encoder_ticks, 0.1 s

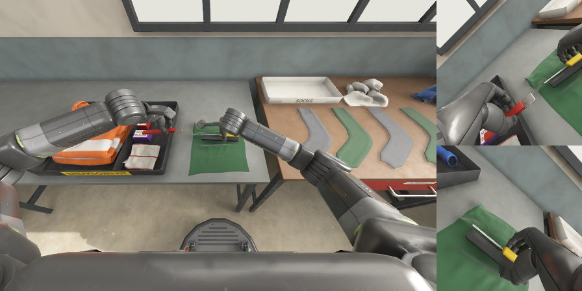R joints 54 18 -64 98 22 -86 62, 516 -25 33, 0 0 -100, 100 3 0, 36, tips 16 20 124, 21 72 125, 4 71 125, -13 69 121, -27 68 109. L joints 72 56 -73 119 49 -73 58, 484 207 118, 0 -1 -100, -99 10 -1, 12, tips 16 -31 124, 22 -58 126, 5 -58 126, -13 -55 122, -28 -54 109. Torso joints 280. Base. Head 0 52. Camera 92 2 560, 57 0 -82, 0 -100 0
2666,2258,1316,3158,2295,1066,2748,36,16,20,124,21,72,125,4,71,125,-13,69,121,-27,68,109,2864,2689,1216,3397,2601,1219,2704,12,16,-31,124,22,-58,126,5,-58,126,-13,-55,122,-28,-54,109,280,0,0,2048,2049,2640

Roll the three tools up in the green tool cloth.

2659,2270,1310,3189,2298,1073,2733,21,16,42,118,21,60,123,4,63,123,-13,67,121,-27,67,109,2864,2688,1216,3397,2601,1218,2704,0,17,-59,113,20,-43,119,5,-44,118,-13,-55,122,-27,-54,109,280,0,0,2048,2049,2640
